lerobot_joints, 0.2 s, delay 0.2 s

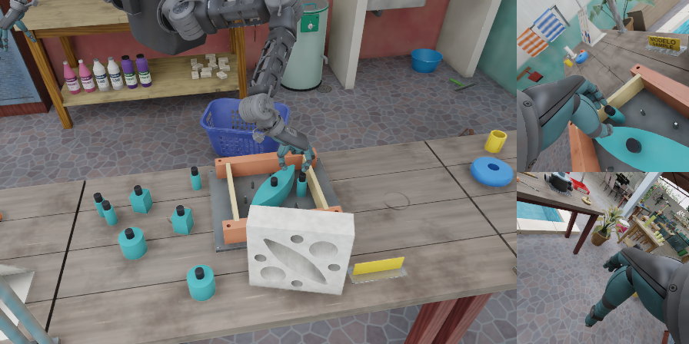R joints 10 138 -45 124 -35 10 157, 389 -514 1063, 0 0 -100, 100 0 0, 96, tips 15 -12 123, 21 106 124, 4 106 125, -13 107 122. L joints 63 126 -95 105 64 -79 125, 89 768 973, -1 1 -100, 72 -69 -2, 41, tips 14 -19 124, 23 -75 125, 6 -75 125, -10 -40 66. Torso joints 387. Base. Camera 762 1329 1721, -51 -55 -66, -72 70 -2
{"right_j1.pos": 9.7, "right_j2.pos": 138.5, "right_j3.pos": -44.7, "right_j4.pos": 123.9, "right_j5.pos": -34.7, "right_j6.pos": 9.7, "right_j7.pos": 156.6, "right_grip.pos": 100, "right_thumb_x.pos": 14.9, "right_thumb_y.pos": -12.1, "right_thumb_z.pos": 123.1, "right_index_x.pos": 21.1, "right_index_y.pos": 105.7, "right_index_z.pos": 124.2, "right_middle_x.pos": 3.9, "right_middle_y.pos": 106.3, "right_middle_z.pos": 125.3, "right_ring_x.pos": -12.6, "right_ring_y.pos": 106.7, "right_ring_z.pos": 121.6, "left_j1.pos": 62.9, "left_j2.pos": 126.5, "left_j3.pos": -94.7, "left_j4.pos": 105.2, "left_j5.pos": 64.1, "left_j6.pos": -79.0, "left_j7.pos": 124.7, "left_grip.pos": 43, "left_thumb_x.pos": 14.4, "left_thumb_y.pos": -18.7, "left_thumb_z.pos": 124.1, "left_index_x.pos": 23.3, "left_index_y.pos": -74.6, "left_index_z.pos": 125.2, "left_middle_x.pos": 5.8, "left_middle_y.pos": -74.9, "left_middle_z.pos": 125.3, "left_ring_x.pos": -10.1, "left_ring_y.pos": -40.0, "left_ring_z.pos": 66.0, "t1.pos": 387.4, "forward.pos": 0.0, "left.pos": 0.0, "turn_left.pos": 0.0}

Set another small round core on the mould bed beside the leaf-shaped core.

{"right_j1.pos": 9.7, "right_j2.pos": 138.5, "right_j3.pos": -44.7, "right_j4.pos": 123.9, "right_j5.pos": -34.7, "right_j6.pos": 9.7, "right_j7.pos": 156.6, "right_grip.pos": 100, "right_thumb_x.pos": 14.9, "right_thumb_y.pos": -12.0, "right_thumb_z.pos": 123.1, "right_index_x.pos": 21.1, "right_index_y.pos": 105.6, "right_index_z.pos": 124.2, "right_middle_x.pos": 3.9, "right_middle_y.pos": 106.3, "right_middle_z.pos": 125.3, "right_ring_x.pos": -12.6, "right_ring_y.pos": 106.7, "right_ring_z.pos": 121.6, "left_j1.pos": 61.1, "left_j2.pos": 126.1, "left_j3.pos": -90.0, "left_j4.pos": 119.8, "left_j5.pos": 60.6, "left_j6.pos": -82.7, "left_j7.pos": 128.6, "left_grip.pos": 43, "left_thumb_x.pos": 14.5, "left_thumb_y.pos": -18.5, "left_thumb_z.pos": 124.1, "left_index_x.pos": 23.3, "left_index_y.pos": -75.1, "left_index_z.pos": 125.2, "left_middle_x.pos": 5.8, "left_middle_y.pos": -74.8, "left_middle_z.pos": 125.3, "left_ring_x.pos": -10.1, "left_ring_y.pos": -40.2, "left_ring_z.pos": 65.7, "t1.pos": 387.3, "forward.pos": 0.0, "left.pos": 0.0, "turn_left.pos": 0.0}
